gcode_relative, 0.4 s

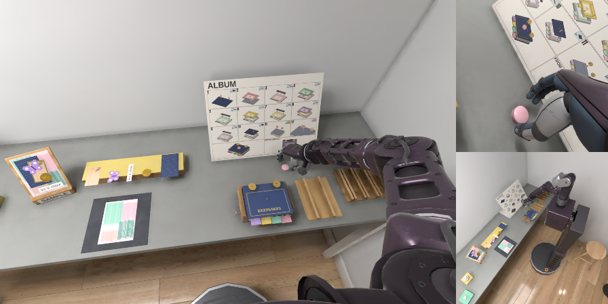R 512 -343 871, 0 0 -100, 92 39 0, 39, tips 13 13 104, 20 65 105, 6 65 105, -8 34 56, -18 33 50. Base. Camera 122 -21 1576, 57 -14 -81, -24 -97 0

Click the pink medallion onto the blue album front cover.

G91 G1 X0.0 Y0.7 Z-15.7 A0.0 B0.0 C0.0 S21.1
M100 (thumb) -0.2 11.3 -0.8
M100 (index) 0.0 -12.1 0.0
M100 (middle) 0.0 -12.1 0.0
